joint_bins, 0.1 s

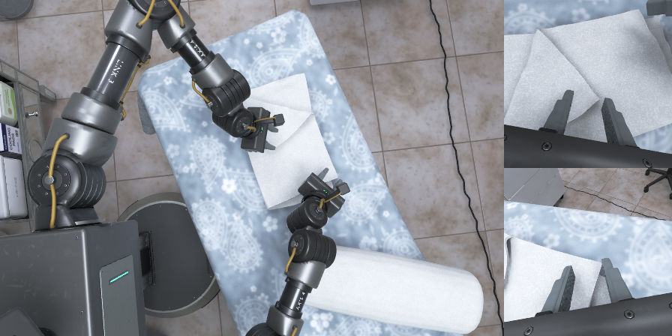R joints 66 -15 -81 53 -38 -35 -94, 625 230 848, 50 46 -73, 68 -74 0, 38. L joints 91 67 -121 125 -37 -33 -64, 473 360 842, 48 -14 -86, -28 -96 0, 40. Torso joints 720. Camera 393 186 1872, 1 9 -100, 99 -11 0

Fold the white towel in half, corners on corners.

128 127 128 124 129 130 127 89 127 127 128 127 130 128 127 93 128
